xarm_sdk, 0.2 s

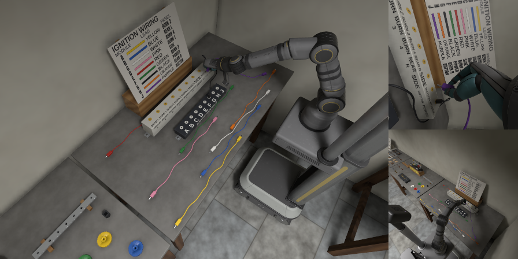R 609 117 1047, 36 -40 -84, 92 29 25, 2, tips 13 29 104, 14 48 105, 6 38 53. Base. Camera 159 859 1873, 30 -43 -85, -81 -59 1
arm.set_servo_cartesian([609.0, 116.6, 1047.1, 163.3, 28.5, 99.2])
arm.set_gripper_position(17)
arm.move_thumb(13.1, 28.7, 103.9)
arm.move_index(13.7, 48.0, 105.1)
arm.move_middle(5.7, 37.8, 53.3)
base.move(0.0, 0.0, 0.0)

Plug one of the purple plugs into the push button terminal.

arm.set_servo_cartesian([643.1, 106.6, 1049.5, 169.5, 36.7, 107.6])
arm.set_gripper_position(0)
arm.move_thumb(15.9, 50.7, 94.5)
arm.move_index(17.2, 26.0, 93.9)
arm.move_middle(5.7, 37.8, 53.1)
base.move(0.1, 0.1, 0.0)
